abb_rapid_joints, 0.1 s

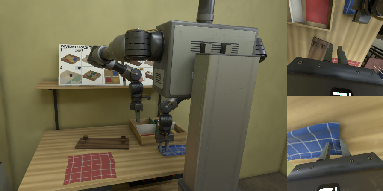R joints 57 -9 -121 71 -58 -31 -9, 373 8 14, 12 -5 -99, -2 100 -6, 30. L joints 82 27 -114 109 -60 -14 80, 438 167 196, 0 -10 -99, -100 -2 0, 16. Torso joints 933. Base. Camera -667 417 614, 95 -24 -22, -24 -97 4
T_ROB_R: MoveAbsJ [57.0,-8.6,-120.9,71.1,-58.1,-30.5,-9.0], vmax, fine, tool0;
T_ROB_R: g_MoveTo 30.5;
T_ROB_L: MoveAbsJ [82.4,26.8,-114.4,108.9,-59.6,-14.3,80.2], vmax, fine, tool0;
T_ROB_L: g_MoveTo 16.2;
Set_torso [933.4];
Set_base [0.0,0.0,0.0];

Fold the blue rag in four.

T_ROB_R: MoveAbsJ [57.2,-7.3,-121.2,72.3,-57.9,-30.9,-9.1], vmax, fine, tool0;
T_ROB_R: g_MoveTo 0.0;
T_ROB_L: MoveAbsJ [82.4,26.7,-114.4,108.7,-59.6,-14.2,80.1], vmax, fine, tool0;
